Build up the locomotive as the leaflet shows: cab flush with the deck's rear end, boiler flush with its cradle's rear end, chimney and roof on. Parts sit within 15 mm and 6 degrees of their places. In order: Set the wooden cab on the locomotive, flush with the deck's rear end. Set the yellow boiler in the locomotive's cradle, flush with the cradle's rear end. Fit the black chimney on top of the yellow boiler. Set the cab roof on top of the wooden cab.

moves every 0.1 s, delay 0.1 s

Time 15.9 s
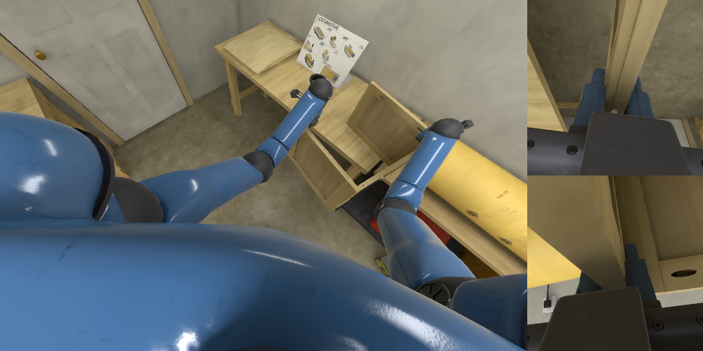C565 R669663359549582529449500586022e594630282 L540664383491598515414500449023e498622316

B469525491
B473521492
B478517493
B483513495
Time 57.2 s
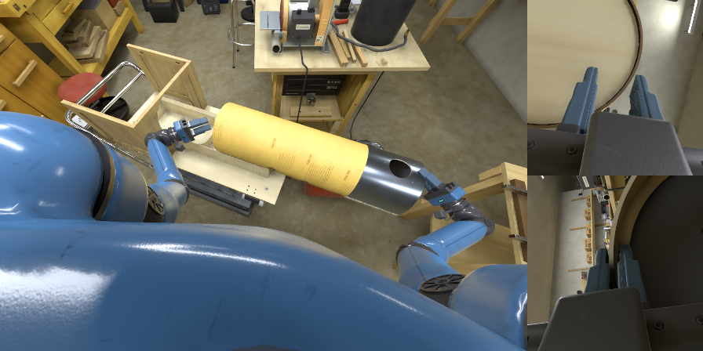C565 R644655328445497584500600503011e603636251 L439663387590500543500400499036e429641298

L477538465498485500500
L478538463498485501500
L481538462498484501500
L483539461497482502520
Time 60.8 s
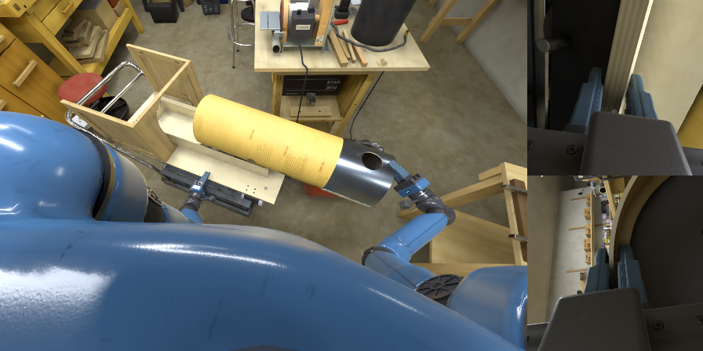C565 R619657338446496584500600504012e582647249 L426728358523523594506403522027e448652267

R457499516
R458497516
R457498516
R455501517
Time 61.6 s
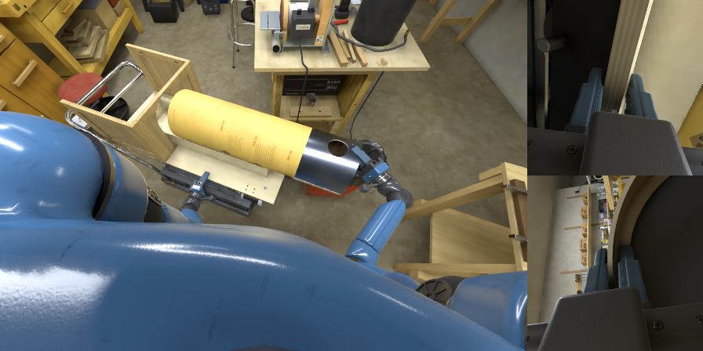C565 R585654351447497585502600505012e564651242 L426727358523523595506403523027e448652267

R453502516
R453504516
R453503516
R453503516
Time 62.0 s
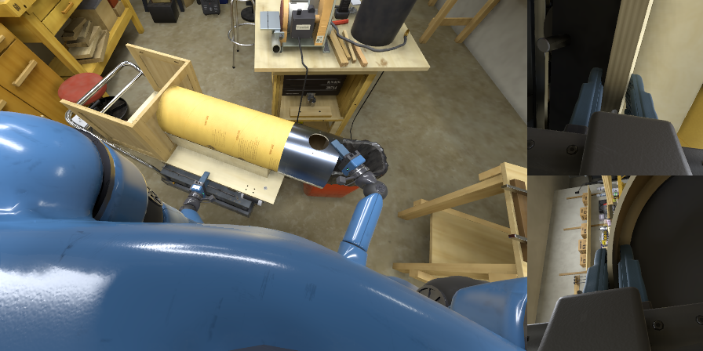C565 R567654359448497585502600505013e559652239 L426727358522523595506403523027e448652267

R452504516
R453503515
R456504514
R461508513
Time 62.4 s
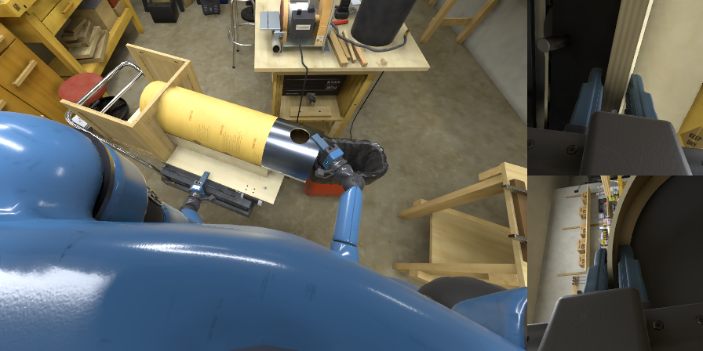C565 R549654366448497585502600505013e558652239 L426728358522523595506403523027e448652267

R467511509
R472513508
R471514508
R472515508
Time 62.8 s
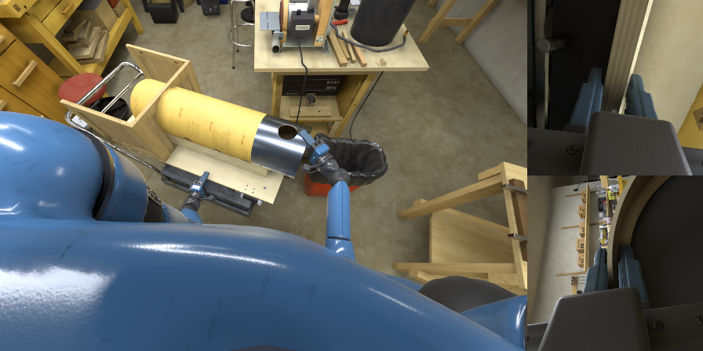C565 R538654371448497585502600505013e557651243 L425728358522524595506403523027e448652268

R475515507
R480515504
R484515503
R485515502
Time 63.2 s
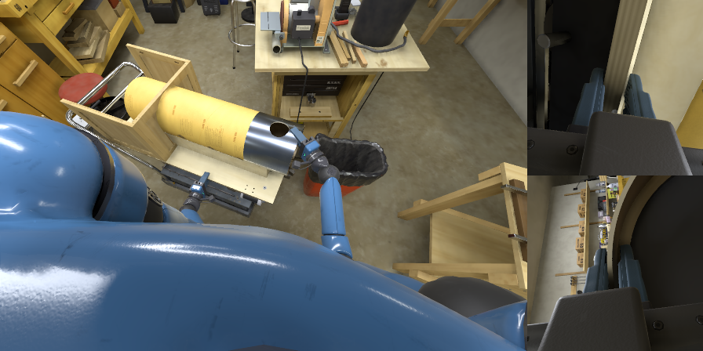C565 R530654375448497585502600505012e557651246 L426727358522523595506403523024e449652268

R485515502
R484515503
R484515503
R485514502
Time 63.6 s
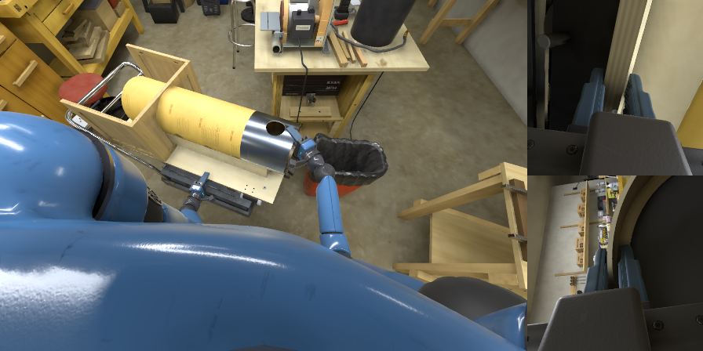C565 R526654376448497585502600505012e556651247 L426727358522523595506403523024e449652268

R485513502
R483511503
R483509503
R485507502
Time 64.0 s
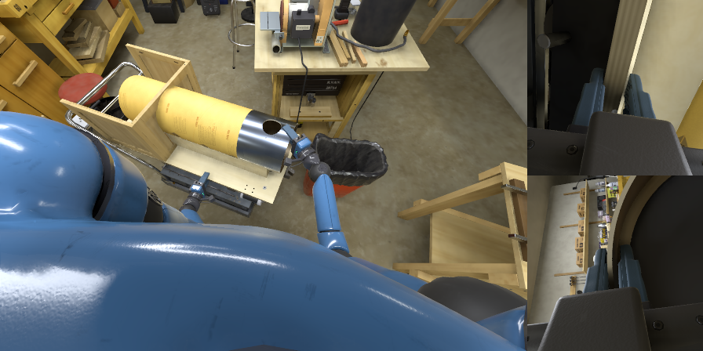C565 R522654378448497585502600505012e556651248 L426727358522523595506403523024e449652267

R488506501
R491506500
hold
hold
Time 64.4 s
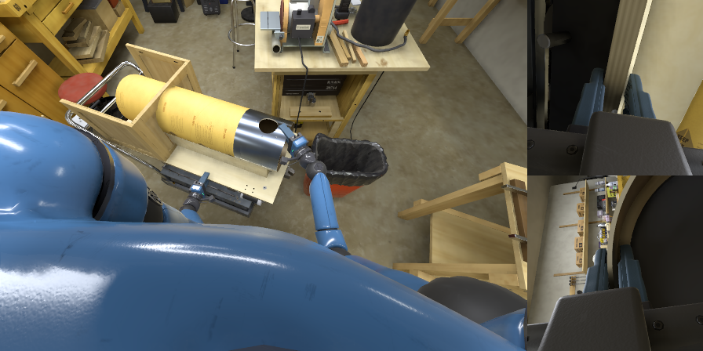C565 R519654378448497585502600505012e555650249 L426727358522523595506403522024e449652267

R493506499
R492506500
R489506501
R489506501
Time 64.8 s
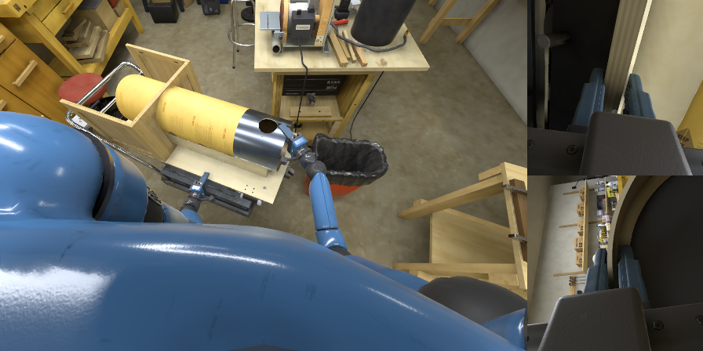C565 R518654379447497585502600505012e555650249 L426727358522523595506403522024e449652267

R490506500
R492506500
hold
R494506499
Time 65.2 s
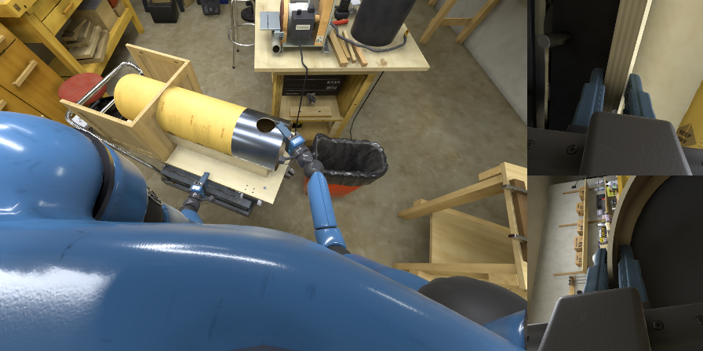C565 R516654379447497585502600505012e555650250 L426727357522523595506403522024e449652267

hold
hold
R494507499498497501530 L507505500495502500528
hold
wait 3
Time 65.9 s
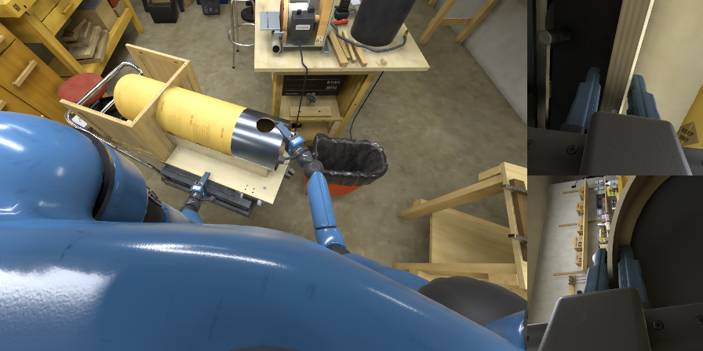C565 R516654379447497585502600505012e555650250 L427728357523525594506403524039e449652266

hold
hold
hold
R503500499 L499499497
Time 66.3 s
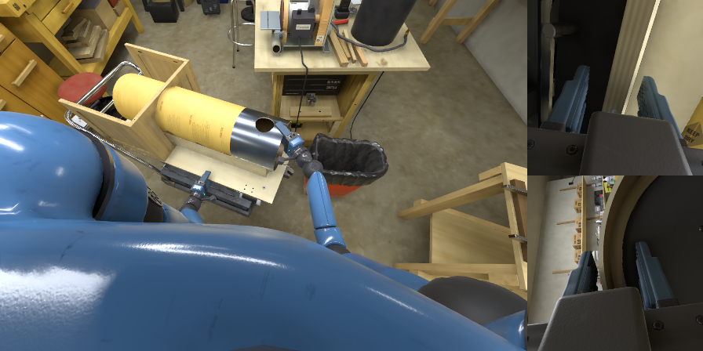C565 R515656379445498584501600503042e555650250 L428728357524527593506404526052e450652265

R507500497 L498498493
R514500494 L497497487
R523500491 L495495480
R529500488499500501500 L493490476501501500500
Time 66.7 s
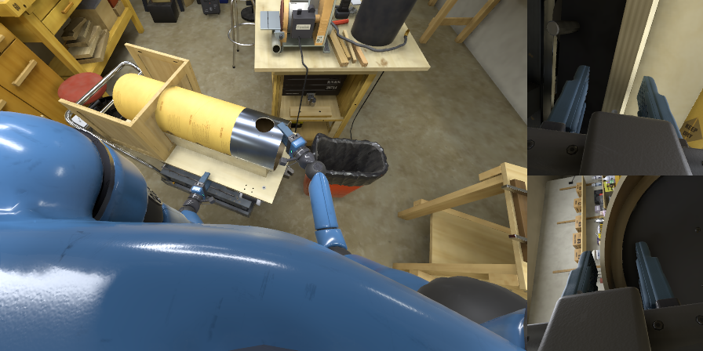C565 R518656377445498583501600503042e555650249 L427728354524527593506404527052e452652263

R533499488499500502500 L492484475502502500500
R531497492497500505500 L494476480504504499500
R526496496495501508500 L496466491507507499500
R521495501493501510500 L498456503509510499500
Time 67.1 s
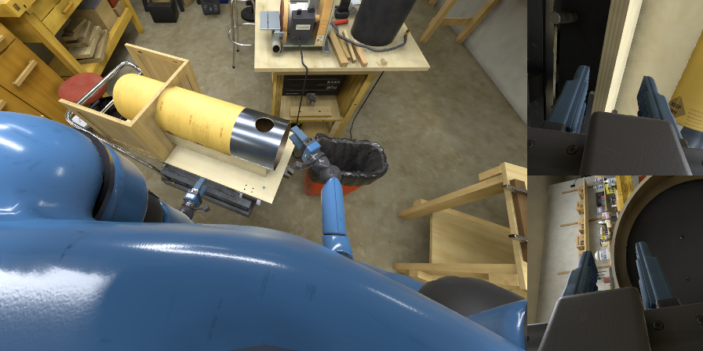C565 R532655373445498583497600501042e557651244 L424721344527524593507403523052e458652259

R515493506492501513500 L501447512510514499500
R512491509491501515500 L505442517511517499500
R511491509490501516500 L507441518511519500500
R510489510490501516500 L510441519510520502500
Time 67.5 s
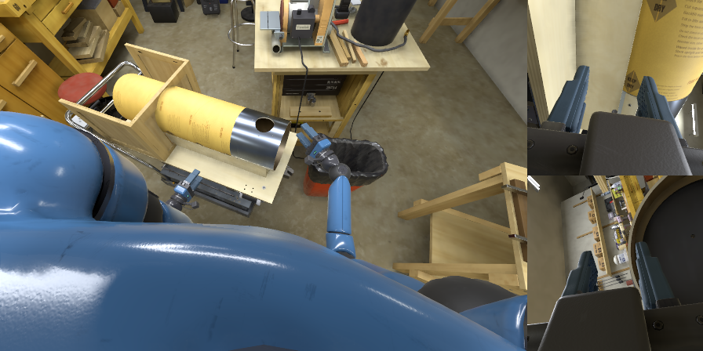C565 R540652375447498584478597489042e558651246 L424698347545511588509401508052e457652260

R510488510490501517500 L513442520509521503500
R510487510490501517540 L517444520508522504540
R510486511490501517540 L520447520506523505540
R510486511490501517540 L523450521505523506540
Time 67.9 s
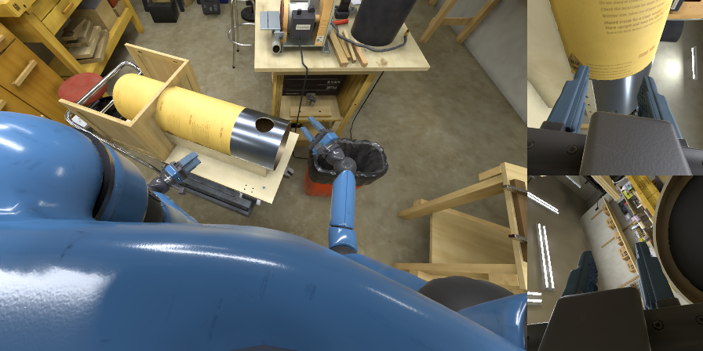C565 R544647379448498586454585475042e560650250 L430673356571503571513401491052e449652266

R510486511490501516540 L526453522504522507539
R510485511490501516537 L530455523503521508500
R510484512490502516500 L532459524501520508500
R510484512491502516500 L535462525500518508500
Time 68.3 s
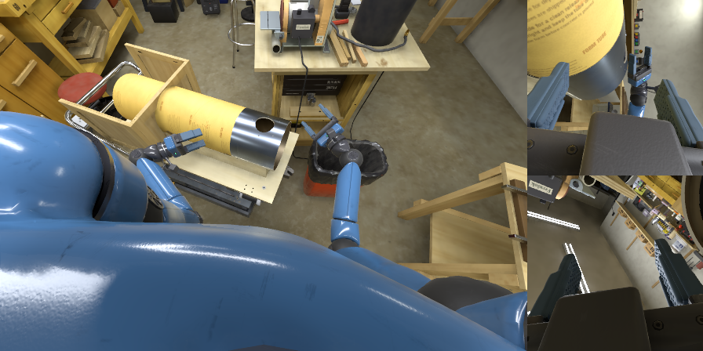C565 R549641384450498587434566463082e561649255 L442652366590509543519404480092e439649279

R510484511492502516500 L537465525500516509500
R511485511492502515500 L539468526499514509500
R512484511492502514500 L541470527498512509500
R512485511492503514500 L542473527498509509500
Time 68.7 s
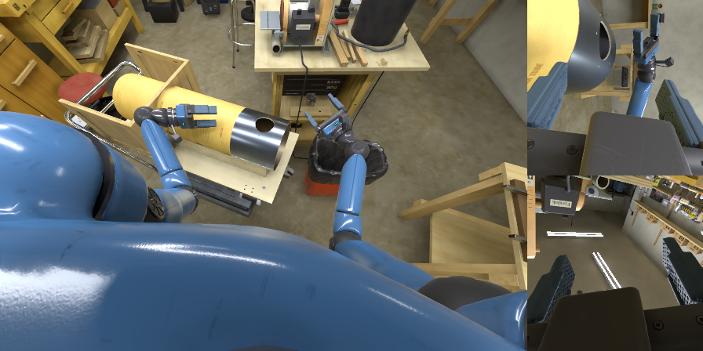C565 R553634389453498588420542458094e563647261 L458636377596523518527407475094e436643297

R513485510493503514500 L544476526498507509500
R514484510494503513500 L546479526496505509500
R514485510494504513500 L547481527495503510500
R513486510494504512500 L545485525496502509500
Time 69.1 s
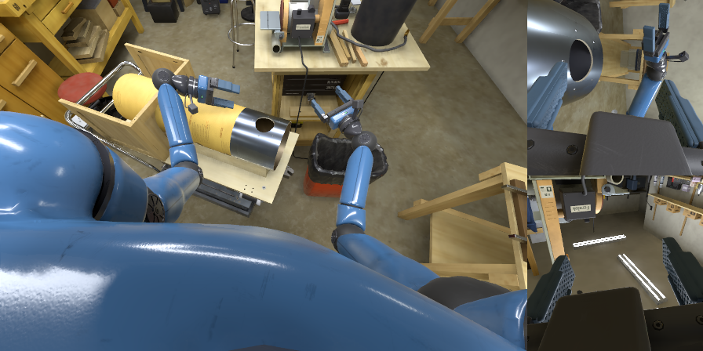C565 R559627394457499590411520458094e565645266 L478625389593537505537410476094e440634315

R512487509495503510500 L540488522496501508500
R510490507496503508500 L531492517497499506500
R508494504497502505500 L521495511498499504500
R504495502499501502500 L512498506499499503500
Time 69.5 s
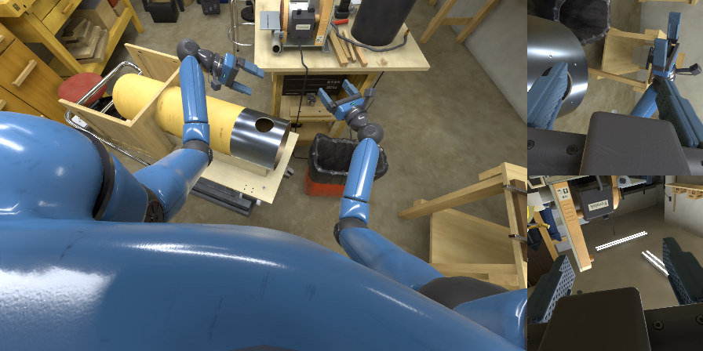C565 R564622398462500593407502462094e566643270 L496620399588548501548414481094e449625327

L504499502
hold
R500500499
hold
